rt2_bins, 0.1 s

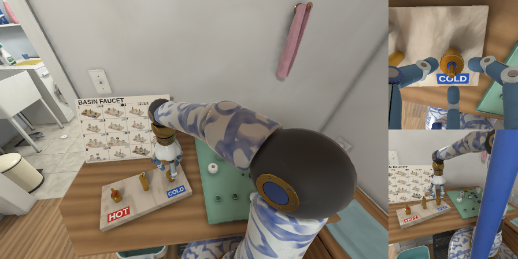R 380 181 103, 0 1 -100, -27 -96 -1, 44, tips 0 -30 147, 26 15 147, -26 15 147. Base. Camera 25 139 570, 77 -11 -62, -14 -99 0

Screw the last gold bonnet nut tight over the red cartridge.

0 134 118 131 128 128 140 168 128 128 128 128 128 128 128 128 128 128 128 128
